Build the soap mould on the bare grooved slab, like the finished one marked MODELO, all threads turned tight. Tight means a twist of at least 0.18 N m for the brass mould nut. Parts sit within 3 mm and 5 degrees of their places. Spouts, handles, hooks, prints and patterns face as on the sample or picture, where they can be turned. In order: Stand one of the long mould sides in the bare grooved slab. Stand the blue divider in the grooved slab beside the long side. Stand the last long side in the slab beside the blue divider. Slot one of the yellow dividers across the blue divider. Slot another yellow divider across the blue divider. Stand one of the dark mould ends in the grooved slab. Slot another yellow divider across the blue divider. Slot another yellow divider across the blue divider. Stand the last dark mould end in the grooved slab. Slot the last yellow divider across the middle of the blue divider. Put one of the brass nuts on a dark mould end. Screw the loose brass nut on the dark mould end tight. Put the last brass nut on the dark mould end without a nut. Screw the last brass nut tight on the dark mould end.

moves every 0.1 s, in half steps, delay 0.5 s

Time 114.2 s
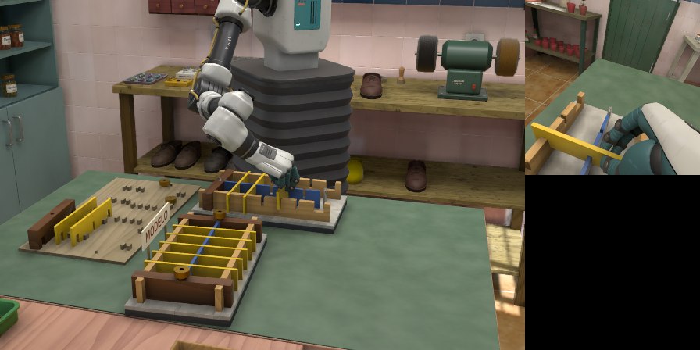C519 R516637621520590540595492471000t516540624i524555625m507555625r491538559l479539553e467598684

R501508504
R501506501
R501502501
hold
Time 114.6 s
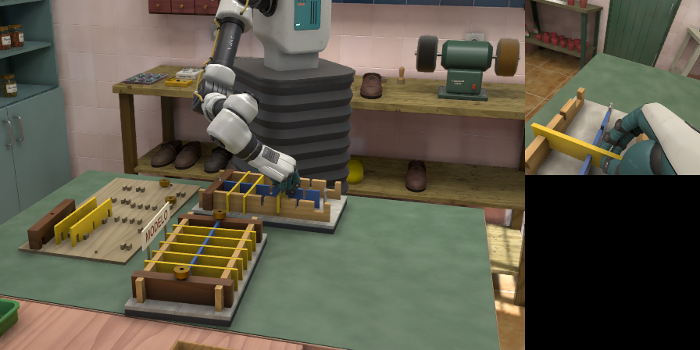C519 R516639621516590541596496471000t516540624i524555625m507555625r491538559l479539553e470599684

hold
Rt501515494i498493497m499492496
Rt500503499i500499499m500499499
Rt500498500i500502500m500502500
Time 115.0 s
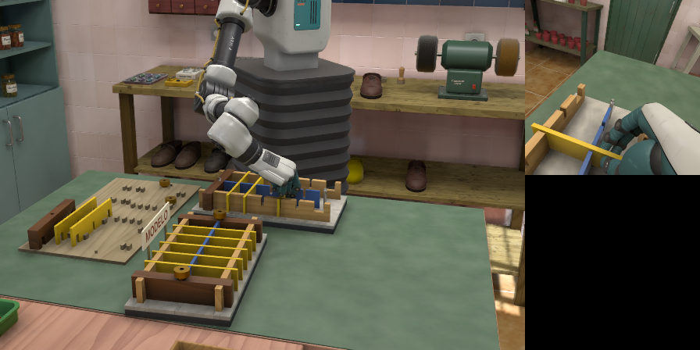C519 R516642621516590541596496471000t516540624i524555625m507555625r491538559l479539553e471599684

Rt500496500i500504500m500504500
Rt500496500i500504500m500504500
hold
Rt500498500m500502500r500501503l500500502
Rt500498500i499501500r500500503l500500503
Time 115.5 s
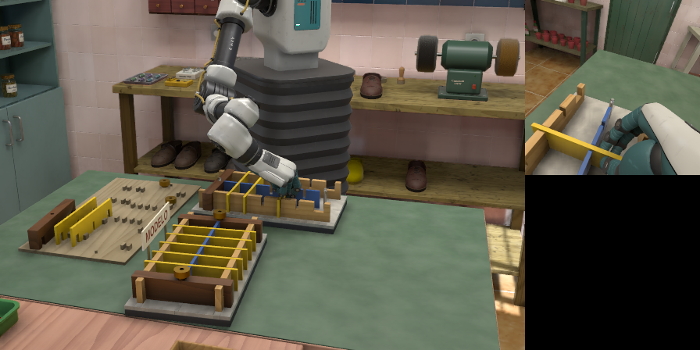C519 R516642621516590541596496471002t515539624i525556625m507556625r491538559l479539553e471599684

Rr500500503l500499503
Rr499501504l500500502
Rl500500502
hold
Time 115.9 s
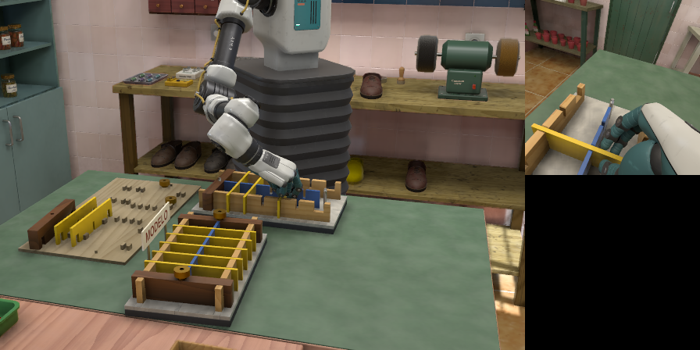C519 R516642621516590541596496471010t515535624i525560625m507560625r491538559l479539553e471599684

Rl500500502
R500490503r500501501
R500472503r500501501
R499456501500504500500r500501501
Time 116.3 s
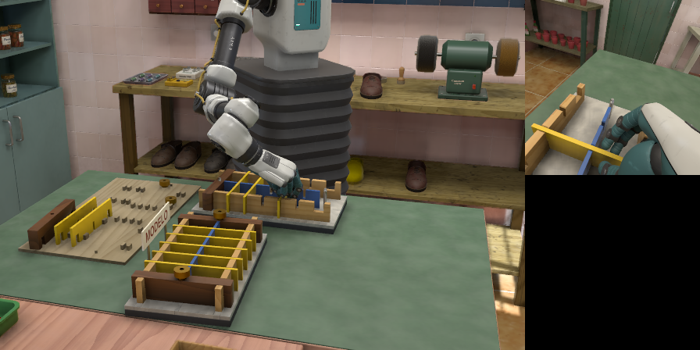C519 R516642621516590541596496471012t515533624i524561625m507561625r490539563l479539557e471599684

R489452500500516500500
R480460500501526501500
R476472498500534500500
R475484497500538500500
R473490496501540499500
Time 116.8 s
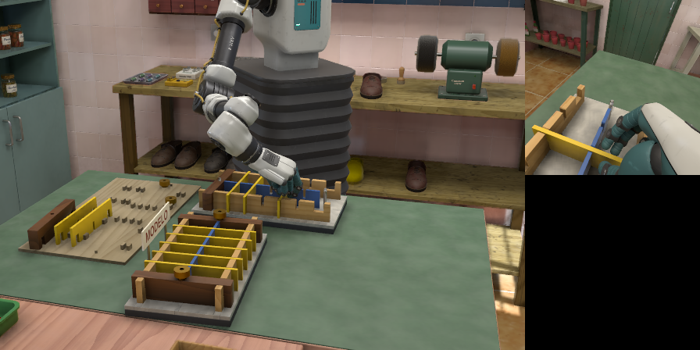C519 R516640621516590541596496471012t515533624i524561625m507561625r490540565l478539559e470599684

R475492494501542499500
R475492494500542500500
R476492493500540500500
R476494493500540500500
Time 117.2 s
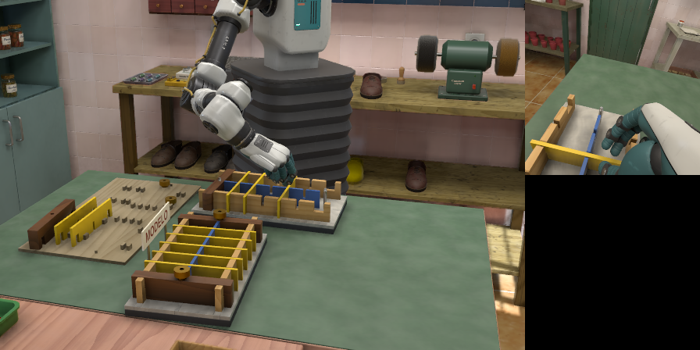C519 R513632620522590538589497455012t515533624i524561625m507561625r490540566l478539559e461598687

R475496491500540500500
R475496491500540500500
R475496489500540500500
R475496489500540500500
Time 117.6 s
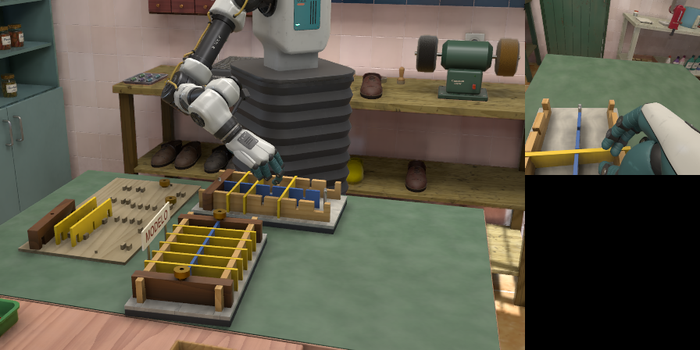C519 R508631618533589530572497431012t515533624i524561625m507561625r490540566l478539559e448596695

R473496490501542499500
R472496489501542499500
R472498489500540500500
R469498488501540501500
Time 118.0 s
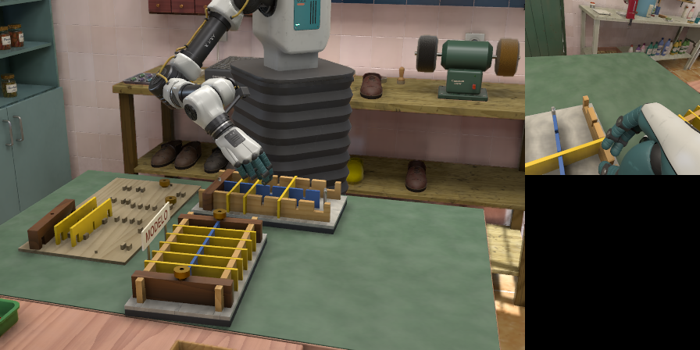C519 R502630616540589520549497413012t515533624i524561625m507561625r490540566l478539559e439593701

R469498488501540501500
R465498487500540500500
R463500488500540500500
R459498487500542500500
